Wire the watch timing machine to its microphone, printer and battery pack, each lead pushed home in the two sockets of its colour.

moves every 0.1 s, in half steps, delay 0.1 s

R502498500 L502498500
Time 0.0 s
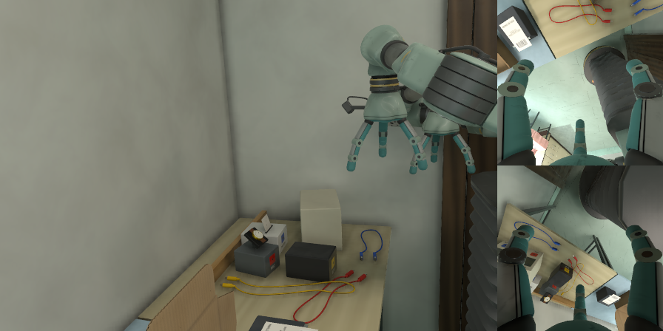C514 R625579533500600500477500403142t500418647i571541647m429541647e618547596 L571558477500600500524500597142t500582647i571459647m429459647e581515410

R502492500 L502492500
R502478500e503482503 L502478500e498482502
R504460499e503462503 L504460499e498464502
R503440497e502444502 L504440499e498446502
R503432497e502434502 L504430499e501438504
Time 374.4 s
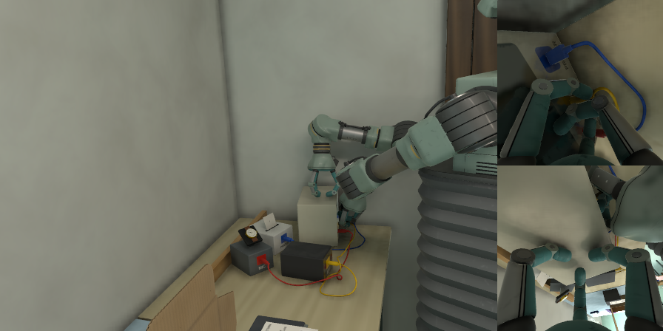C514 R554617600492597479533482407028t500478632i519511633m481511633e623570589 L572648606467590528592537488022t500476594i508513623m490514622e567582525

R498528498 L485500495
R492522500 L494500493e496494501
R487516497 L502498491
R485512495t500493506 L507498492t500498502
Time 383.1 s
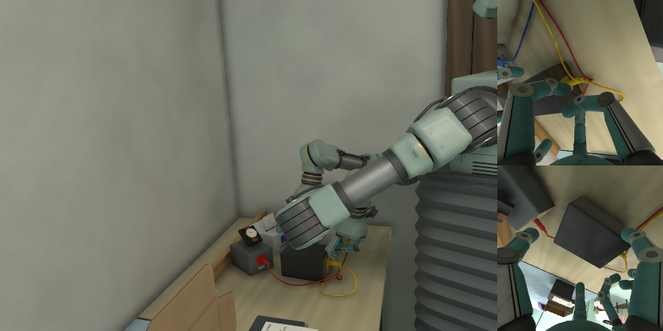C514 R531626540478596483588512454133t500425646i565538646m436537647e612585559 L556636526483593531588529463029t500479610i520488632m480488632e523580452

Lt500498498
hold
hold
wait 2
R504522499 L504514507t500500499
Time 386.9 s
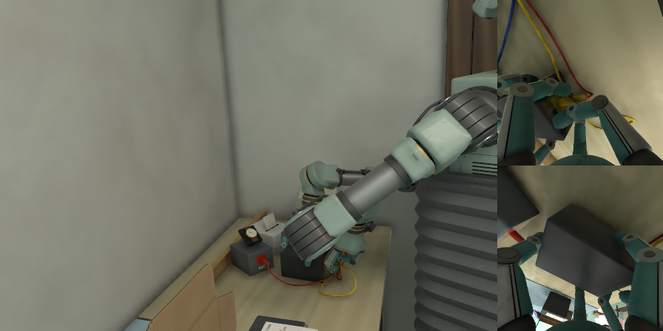C514 R530642540479596483588512454107t500438647i554531647m447530647e614589556 L555648529483593531588529463033t500472603i520489632m480488632e527587453

Li494503500m505503500
Li493504498m507504498
Li493503498m507504498
Li493503497m507503497
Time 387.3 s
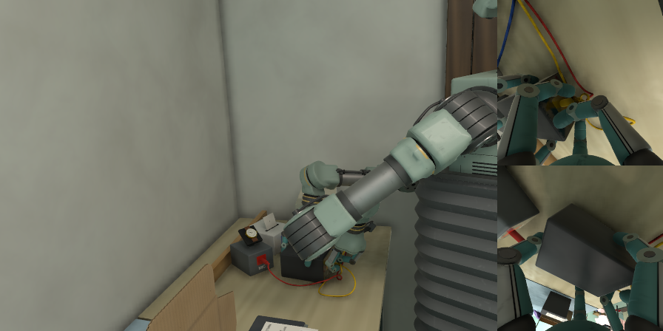C514 R530642540479596483588512454107t500438647i554531647m447530647e614589556 L555648529483593531588529463025t500472603i514492633m485492633e527587453

Rm547477489 Lt500500499i493503497
Lt500501498i493503496
Li493503496
Lt500501498i492503496
Lt500500497
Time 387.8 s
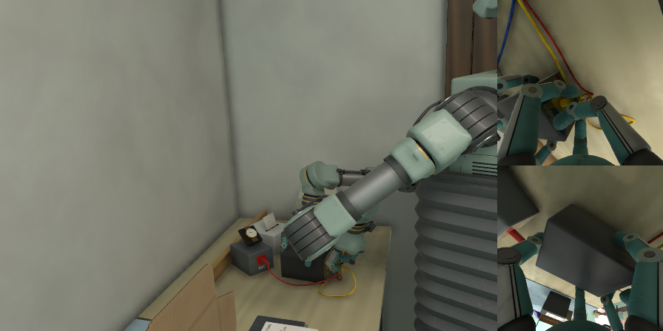C514 R530642540479596483588512454107t500439647i554531647m447530647e614589556 L555648529483593531588529463021t500472601i512496632m486493633e527587453

Lt500500498i492502496
Li492502496
Lt500500501i492502496
Li492502496
Lt500500502
L506498501i492502495
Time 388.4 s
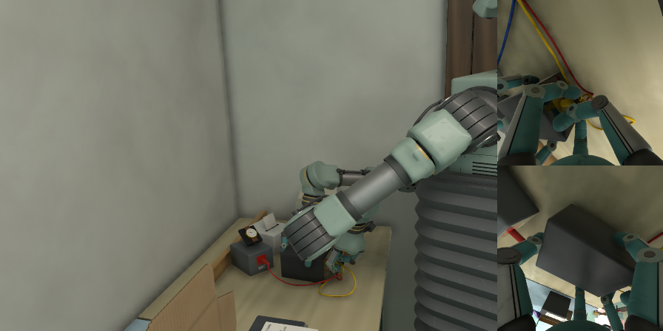C514 R530642539479596483588512454107t500439647i554531647m447530647e614589556 L555648529483593531588529463019t500472600i509497632m486493633e527587453

Lt500500498
Li492502495
Ri453474489m548478489
hold
Li492502495
Lt500500501
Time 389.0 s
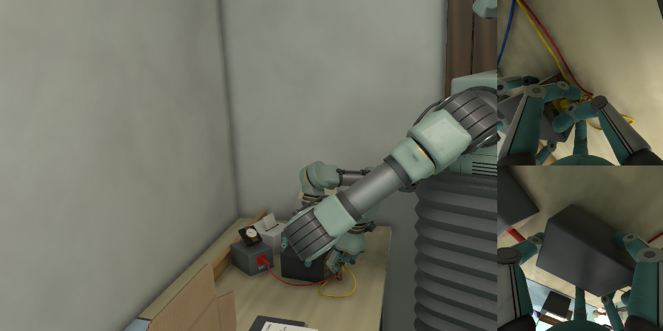C514 R530642539479596483588512454107t500439647i554532647m447531647e614589556 L555648529483593531588529463019t500472598i508498631m485493633e527587453

L500496502500500502500
L495496505501500506500t500500502i492502495
L491498508504498509500t500500502
R510496508 L486498509504498511500i492502495
R511496506 L484498510504498511500t500500498i491501495
